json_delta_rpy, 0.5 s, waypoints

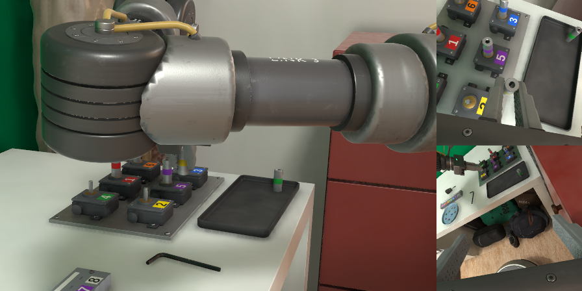R 451 78 1021, -8 81 -59, 93 -16 -34, 110. L 317 623 826, 64 -1 -77, -2 -100 0, 15. Camera -583 426 1098, 95 15 -26, 16 -99 3

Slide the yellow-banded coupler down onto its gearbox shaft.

{"right": {"position": {"x": 0.2, "y": 0.1, "z": -0.2}}, "left": {"position": {"x": -9.8, "y": 16.7, "z": -0.5}, "rotation": {"roll": 0.1, "pitch": 0.1, "yaw": 8.2}, "grip": 0.00}}
